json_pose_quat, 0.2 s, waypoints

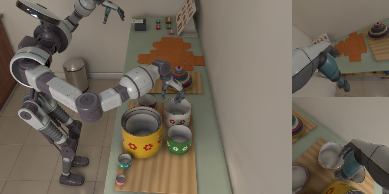R 838 -184 232, -24 -2 -97, 97 7 -24, 57, tips 21 20 153, 30 96 154, 6 97 154. L 404 555 369, 0 1 -100, -92 -38 0, 119, tips 21 14 152, 30 -130 154, 6 -130 154. Base. Camera 796 -1473 1373, -6 75 -66, 100 6 -2
{"right": {"position": [0.838, -0.184, 0.232], "rotation": [0.080, -0.677, -0.726, 0.092], "gripper": 0.057, "thumb": [0.021, 0.020, 0.153], "index": [0.030, 0.096, 0.154], "middle": [0.006, 0.097, 0.154]}, "left": {"position": [0.404, 0.555, 0.369], "rotation": [0.002, -0.831, 0.556, 0.003], "gripper": 0.119, "thumb": [0.021, 0.014, 0.152], "index": [0.030, -0.130, 0.154], "middle": [0.006, -0.130, 0.154]}, "base": [0.000, 0.000, 0.000]}

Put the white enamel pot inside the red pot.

{"right": {"position": [0.862, -0.162, 0.219], "rotation": [0.080, -0.677, -0.727, 0.085], "thumb": [0.022, 0.019, 0.153], "index": [0.030, 0.096, 0.155]}, "left": {"position": [0.404, 0.555, 0.370], "rotation": [0.002, -0.831, 0.556, 0.001]}}
